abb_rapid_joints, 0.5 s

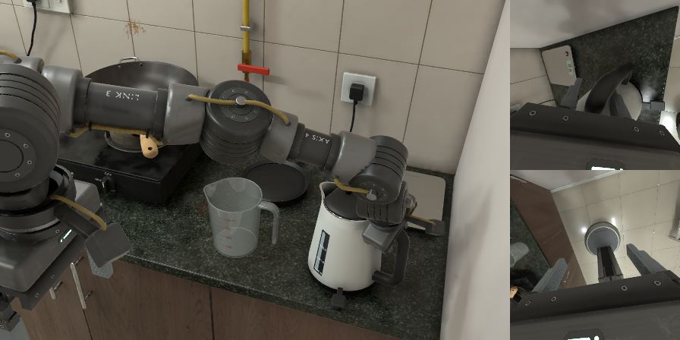R joints 152 -7 -122 108 -30 47 -147, 386 30 471, 0 0 -100, 0 -100 0, 110. L joints 80 29 -110 27 -62 -15 -110, 674 596 146, 16 53 -83, -33 -76 -55, 45. Torso joints 891. Camera 665 -226 893, -26 75 -60, 94 33 0
T_ROB_R: MoveAbsJ [152.0,-6.7,-122.3,108.0,-29.9,46.8,-147.2], vmax, fine, tool0;
T_ROB_R: g_MoveTo 110.0;
T_ROB_L: MoveAbsJ [80.2,29.0,-109.8,26.7,-62.5,-15.4,-109.9], vmax, fine, tool0;
T_ROB_L: g_MoveTo 45.5;
Set_torso [891.1];

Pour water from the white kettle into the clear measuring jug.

T_ROB_R: MoveAbsJ [152.0,-6.6,-122.4,108.1,-29.9,46.8,-147.3], vmax, fine, tool0;
T_ROB_L: MoveAbsJ [79.8,28.5,-110.0,25.4,-61.7,-14.9,-110.5], vmax, fine, tool0;
T_ROB_L: g_MoveTo 6.7;
